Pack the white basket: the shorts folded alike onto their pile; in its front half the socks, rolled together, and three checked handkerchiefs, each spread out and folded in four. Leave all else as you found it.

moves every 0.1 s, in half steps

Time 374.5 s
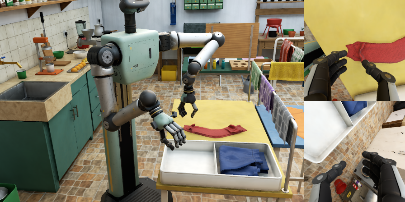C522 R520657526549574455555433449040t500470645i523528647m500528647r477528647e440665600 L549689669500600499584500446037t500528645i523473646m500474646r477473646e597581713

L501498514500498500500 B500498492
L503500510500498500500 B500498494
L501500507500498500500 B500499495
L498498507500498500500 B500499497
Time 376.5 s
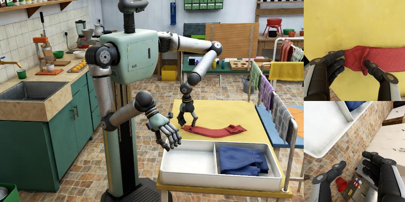C522 R515657524548574453553433448040t500470645i523528647m500528647r477528647e438665600 L550704669506600496584493447049t500534645i523467646m500467647r477467647e595596715

hold
L497498500
hold
L497498500
L496498498
hold
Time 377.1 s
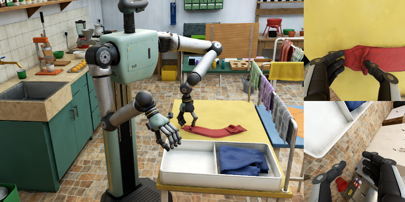C522 R515657524548574453553433448040t500470645i523528647m500528647r477528647e438665600 L549704668506600496584493447049t500534645i523467646m500467647r477467647e595596714

hold
hold
L498500501
L498504501
L498508501
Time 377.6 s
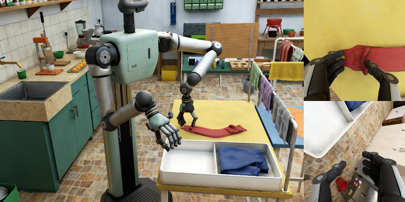C522 R515657524548574453553433448040t500470645i523528647m500528647r477528647e438665600 L549704668506600496584493447049t500534645i523467646m500467647r477467647e595597714

L498508501
L498506501
L498508501
L498508501
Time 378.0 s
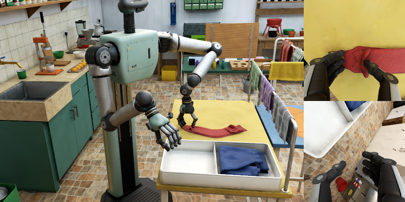C522 R515657524548574453553433448040t500470645i523528647m500528647r477528647e438665600 L549706668506600496584493447049t500534645i523467646m500467647r477467647e595598715

L498508501
L497508500e494514502
L498498501e499500498
L500498500
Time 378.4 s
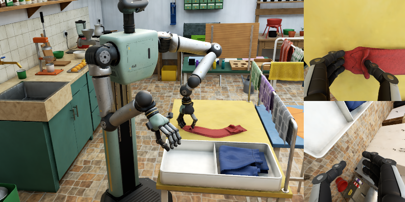C522 R515657524548574453553433448040t500470645i523528647m500528647r477528647e438665600 L549708668505600496584494447049t500534645i523468646m500467647r477468646e595599715

hold
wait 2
Lr500499500
Lt500499500i500501500m500501500r500501500
L499498498t500495500i500504500m500505500r500505500
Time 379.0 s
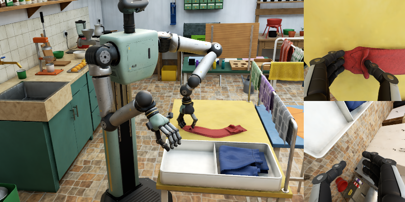C522 R515657524548574453553433448040t500470645i523528647m500528647r477528647e438665600 L549708668505600496584493447049t500534645i523467646m500467647r477467646e595598715

L503498497
L505500496t500495500i500504500m500505500
L503500497t500495500i500504500m500505500r500504500
L502498496t500495500i500504500m500505500r500504500
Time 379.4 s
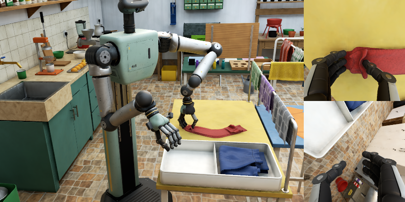C522 R515657524548574453553433448040t500470645i523528647m500528647r477528647e438665600 L551708668506600496584493447037t500529645i523472646m500474647r477473646e595598715

L503498497t500495500i500504500m500505500r500504500
L503500497t500495500i500504500m500505500r500504500
L503500497502500499500t500495500i500504500m500505500r500504500
L503498497t500495500i500504500m500505500r500504500
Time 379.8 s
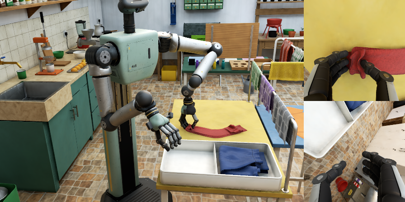C522 R515657524548574453553433448040t500470645i523528647m500528647r477528647e438665600 L552708667506600497584493447028t500524645i523476646m500479647r477477646e595598714

L503498497t500495500i500504500m500505500r500504500
L503500497t500495500i500504500m500505500r500504500
L503500497t500495500i500504500m500505500r500504500
Lt500495500i500504500m500505500r500504500
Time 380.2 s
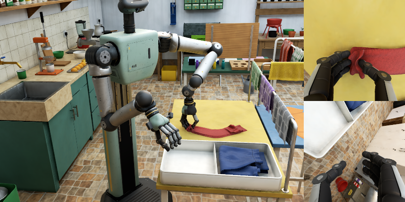C522 R515657524548574453553433448040t500470645i523528647m500528647r477528647e438665600 L553708666506600497584493447017t500519645i523481646m500484647r477481646e595598714

L498500501t500495500i500504500m500505500r500504500
Lt500495500i500504500m500505500r500504500
L498500501t500495500i500504500m500505500r500504500
Lt500495500i500504500m500505500r500504500
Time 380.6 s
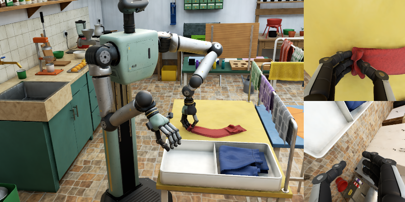C522 R515657524548574453553433448040t500470645i523528647m500528647r477528647e438665600 L553708666506600497584493447007t500514645i523486646m500489647r477486646e595598714

Lt500494500i500504501m500506500r500504501
Li500504500m500506499r500504500
Lt500498499i500505500m500507499r500505500
Lt500499499i500506500m500503499r500506500
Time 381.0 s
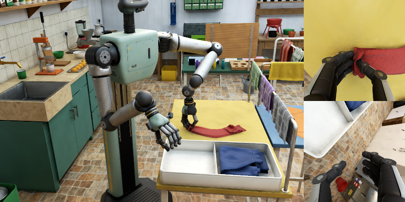C522 R515657524548574453553433448040t500470645i523528647m500528647r477528647e438665600 L553707666506600497584493447004t500513646i523490647m500491648r477491647e595597714

Li500505500r500505500
Li500506500r500506500
Li500506499r500506499
L498498501i500506499r500506499
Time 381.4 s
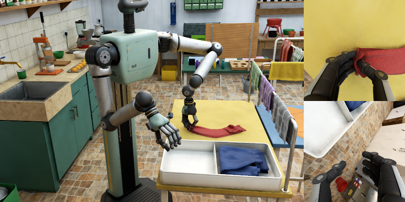C522 R515657524548574453553433448040t500470645i523528647m500528647r477528647e438665600 L553708666506600497584493447005t500514646i523496647m500491648r477496647e595597714

L502492499503500507500t500495498i500502499m500504498r500502499
L503484495508500514500t500492497i500502499m500506498r500502499
L505480493512500518500t500489495i500503498m500508497r500503498
L507480492512500521500t500489495
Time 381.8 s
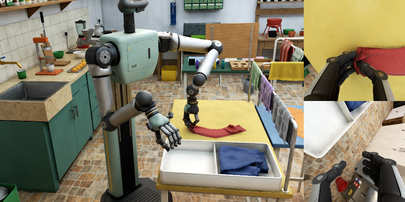C522 R515657524548574453553433448040t500470645i523528647m500528647r477528647e438665600 L554704665495600503584506447004t500513645i523498646m500491648r477498646e596595713

L509484492512500521500t500489496
L509488492513500520500t500490496
L511490491513500520500
L512490490513500520500
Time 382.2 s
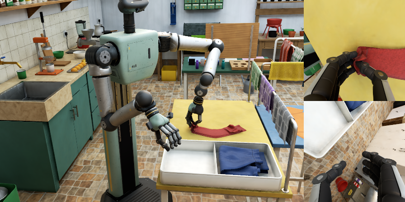C522 R515657524548574453553433448040t500470645i523528647m500528647r477528647e438665600 L556702664479597513582525448004t500512645i523498645m500491648r477498646e596592711

L514492492513502520500
L514494492512500521500
L514494492512500521500
L512496490513500520500
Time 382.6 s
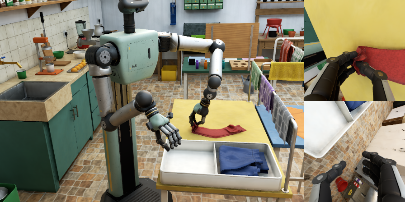C522 R515657524548574453553433448040t500470645i523528647m500528647r477528647e438665600 L559701662466592521577540450004t500512645i523498645m500490648r477498646e597592706

L512500490515500522500
L512502490515500522500
L512504493513500520500
L512506493513500520500
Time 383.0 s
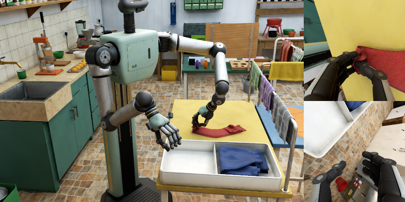C522 R515657524548574453553433448040t500470645i523528647m500528647r477528647e437665600 L562701660450581531568559457004t500511645i523498645m500490649r477498646e596595696

L512510493513500520500e489516432
L512512493513500520500e484512423
L511512491513502520500e477518414
L511512491512502518500e471528410
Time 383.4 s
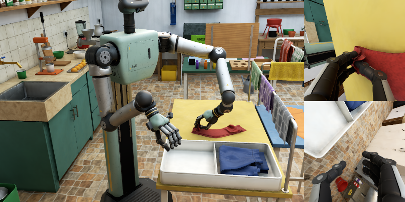C522 R515657524548574453553433448040t500470645i523528647m500528647r477528647e437665600 L565703659439569539558572462004t500511644i523498645m500490649r477498646e593598680

L508508494507500512500e477520439
hold
hold
L498500504
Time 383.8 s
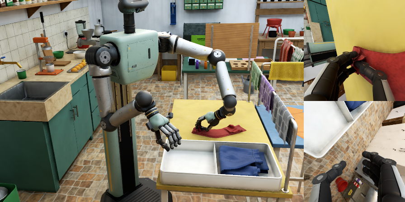C522 R515657524548574453553433448040t500470645i523528647m500528647r477528647e437665600 L566705658435565541554576465003t500511644i523498645m500490649r477498646e590600673

hold
hold
L497496500
L497492503t500497498i500497500m500505497r500498500
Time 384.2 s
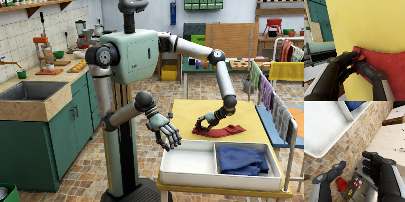C522 R515657524548575454553433448040t500470645i523528647m500528647r477528647e437665600 L566704658436565541554576465004t500511644i523498645m500490649r477498646e590600673

L498490504t500509500i500484501m500492498r500484501
L498492504t500521501i500474502m500483498r500475501
L497492503503500500500t500524501i500479501m500481499r500479500
L498492501i500481501m500483500r500481500
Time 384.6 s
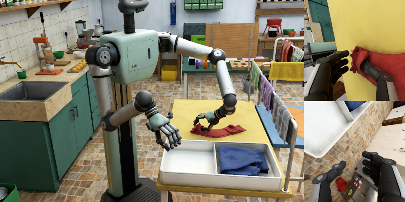C522 R515657524548574453553433448040t500470645i523528647m500528647r477528647e437665600 L566703658435564542554577466036t500528645i523476647m500474647r477476647e591599673

L498492501499498498500t500510500i500489500
L500492500496498495500t500507500e508484509
L502494499496500495500
L503494497496500495500t500505500r500498500
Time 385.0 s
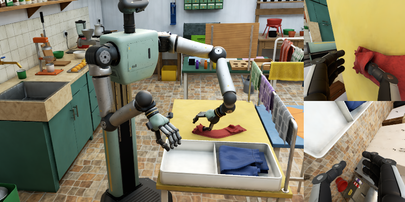C522 R515657524548574453553433448040t500470645i523528647m500528647r477528647e437665600 L566702658437567540556574464049t500534645i523468647m500467647r477468647e592596675

L503494497497500493500
L505492496497500493500
L505492496495500494500
L505494496496500495500t500499500
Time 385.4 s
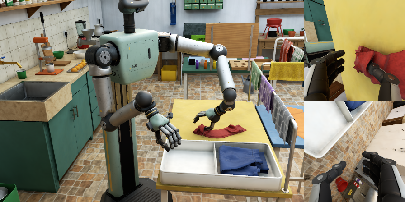C522 R515657524548574454553433448040t500470645i523528647m500528647r477528647e437665600 L568701657440571538560571462052t500537645i523467647m500467647r477467647e593594678

L503494497498500494500
L502494499497500493500t500498500
L498494501492500491500
L495494504492500486500
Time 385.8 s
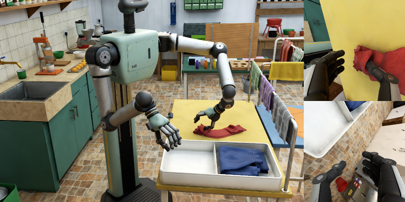C522 R515657524548574454553433448040t500470645i523528647m500528647r477528647e437665600 L568700657445576535564565459051t500535645i523467647m500467647r477467647e595592682

L493496503488500482500
L493496503485500478500
L494496502486500476500
L494496502486500476500
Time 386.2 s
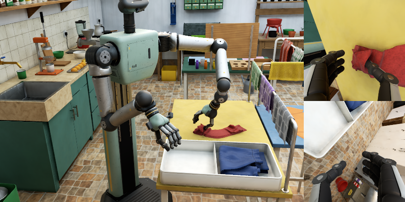C522 R515657524548574453553433448040t500470645i523528647m500528647r477528647e437665600 L568700657459587526574548453051t500535645i523467647m500467647r477467647e597588693

L494496502484500477500
L494494502484500477500
L494494505486500476500
L493494503487500477500
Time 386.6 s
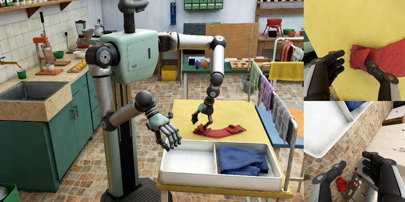C522 R515657524548574453553433448040t500470645i523528647m500528647r477528647e437665600 L567699657476596516581529449050t500535645i523467647m500467647r477467647e597586703

L494496502492500486500
hold
hold
L493504501492500491500t500501500i500498500m500498500r500498500
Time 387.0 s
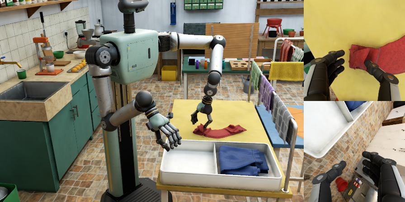C522 R515657524548575454553433448040t500470645i523528647m500528647r477528647e438665600 L567699657481597513582523448051t500535645i523467647m500467647r477467647e597585705

L488508502485500478500t500503500i500496500m500496500r500496500
L488508504484500474500
L490510503484500474500
L493512501484500477500r500499500e496526524
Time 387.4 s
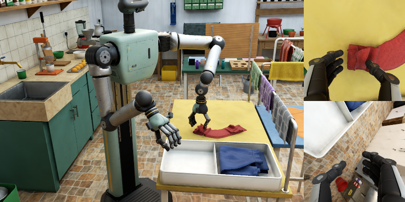C522 R515657524548574453553433448040t500470645i523528647m500528647r477528647e437665600 L566701657499600501585501447056t500538645i523464647m500464647r477464647e597587709

L496514498484500477500
L500516500487500480500
L502514499490500485500
L500508500495500491500
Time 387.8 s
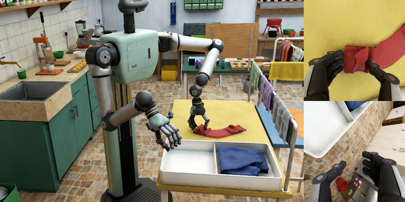C522 R515657524548574453553433448040t500470645i523528647m500528647r477528647e438665600 L566705657512599492584485447057t500538645i523464647m500464647r477463647e596592712

hold
hold
L497500503
L497502503
L497504503
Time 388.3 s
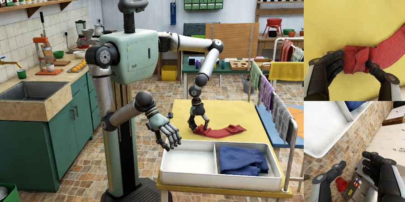C522 R515657524548574453553433448040t500470645i523528647m500528647r477528647e438665600 L566705657513599492584485447057t500538645i523464647m500464647r477463647e596593712

L498506501
L498506501
L497506500
L497506500
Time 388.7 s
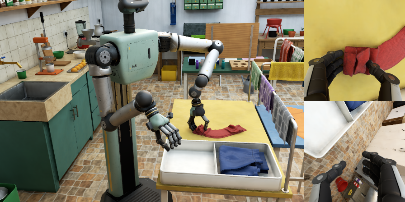C522 R515657524548574453553433448040t500470645i523528647m500528647r477528647e438665600 L566707657513599492584485447056t500538645i523464647m500464647r477464647e596594712

L498498501i500499500
Lm500499500
L499498498
hold
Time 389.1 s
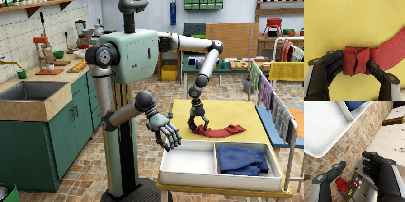C522 R515657524548575454553433448040t500470645i523528647m500528647r477528647e438665600 L566707657513599492584485447057t500538645i523463647m500464647r477464647e596594712

hold
hold
L500500500501502502500t500499500i500502500m500501500r500501500
L502500499t500495500i500505500m500505500r500505500
L503500497501500502500
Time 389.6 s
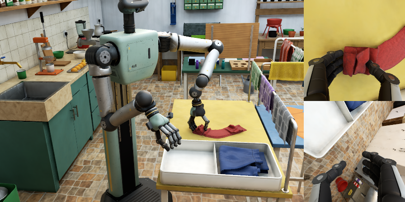C522 R515657524548574453553433448040t500470645i523528647m500528647r477528647e438665600 L566707657512599492583486446055t500537645i523465647m500464647r477465647e596594712

Lt500495500i500505500m500505500r500505500
L500500497501500502500t500495500i500505500m500505500r500505500
L502500496503500503500t500495500i500505500m500505500r500505500
L503498497505500506500t500495500i500505500m500505500r500505500
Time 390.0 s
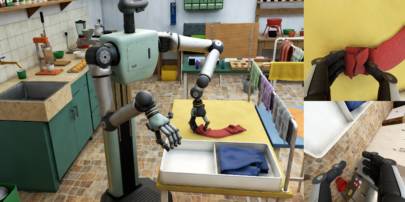C522 R515657524548574453553433448040t500470645i523528647m500528647r477528647e438665600 L567707656510599493584488446044t500532645i523470647m500470647r477470647e596593711

L503496497508500509500t500495500i500506500m500505500r500505500
L505494496507500512500t500495500i500506500m500505500r500505500
L505496496507500512500t500495500i500506500m500505500r500505500
L503496497506500511500t500495500i500506500m500505500r500505500
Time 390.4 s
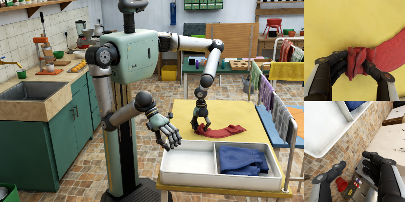C522 R515657524548574453553433448040t500470645i523528647m500528647r477528647e438665600 L568707656503600498584497446034t500527645i523476647m500475647r477475647e596592710

L505496496506500511500t500495500i500506500m500505500r500505500
L505494496510500515500t500495500i500506500m500505500r500505500
L506494495511500517500t500495500i500506500m500505500r500505500
L508496494512500518500t500495500i500506500m500505500r500505500
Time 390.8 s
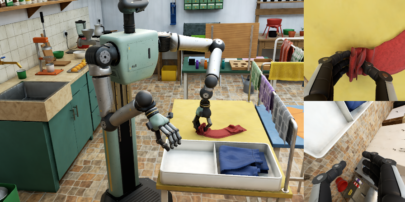C522 R515657524548574453553433448040t500470645i523528647m500528647r477528647e437665600 L570706655491599505584511446022t500521645i523483647m500481647r477481647e597591707

L506498495512500518500t500495500i500506500m500505500r500506500
L505496496513500516500t500495500i500506500m500506500r500506500
L505496496510500512500t500495500i500506500m500506500r500506500
L505498496506500511500t500494500i500506500m500506500r500506500
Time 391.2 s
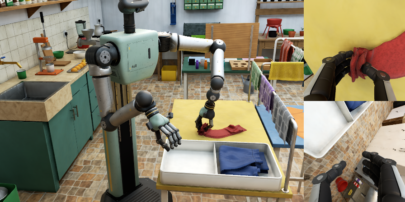C522 R515657524548574453553433448040t500470645i523528647m500528647r477528647e437665600 L571705654479597514582525448012t500516645i523490647m500487647r477487647e597591702

L503498497503500507500t500494500i500507500m500506500r500506500
L503498497504500505500t500494499i500507499m500507499r500507499
L503498497504500505500t500498499i500508499m500508499r500507499
L500498497505500506500m500509499r500507499
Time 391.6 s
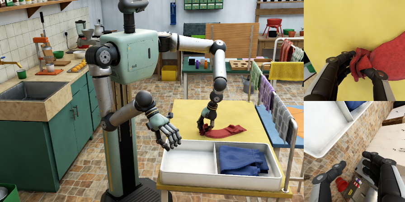C522 R515657524548574453553433448040t500470645i523528647m500528647r477528647e437665600 L572705653474595517580531449008t500515646i523495648m500489648r477492647e597592699

L499498498504500505500m500504498r500507499
L498498501t500494498i500503498m500505497r500503498
L497498503501500502500t500490497i500504498m500506497r500503498
Lt500487495i500506497m500508497r500504497
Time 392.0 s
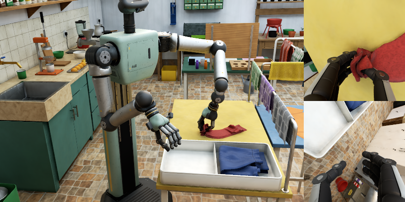C522 R515657524548574453553433448040t500470645i523528647m500528647r477528647e437665600 L572705653471594519579534450008t500516646i523497647m500491648r477495647e597592698

L498498501t500487495m500509497r500505498
hold
Lr500505498
hold
L500498503
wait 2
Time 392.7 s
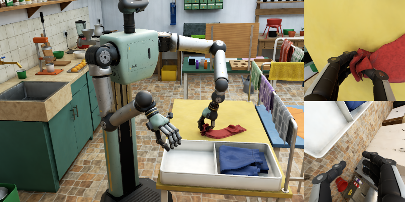C522 R515657524548574453553433448040t500470645i523528647m500528647r477528647e437665600 L572705653471594519579535450007t500515646i523498647m500491648r477495647e597592698

hold
L497494500502498506500
L496490501507498512500
L496488501510498515500
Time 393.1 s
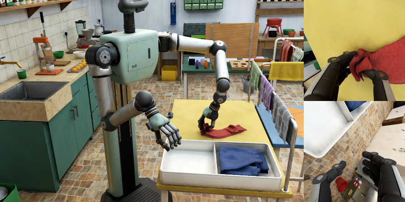C522 R515657524548574453553433448040t500470645i523528647m500528647r477528647e437665600 L572704654465591522577541452007t500515646i523498647m500491648r477495647e597592697

L496488498510496515500
L497490500510496515500
L497494500510498515500
L499496498508498517500
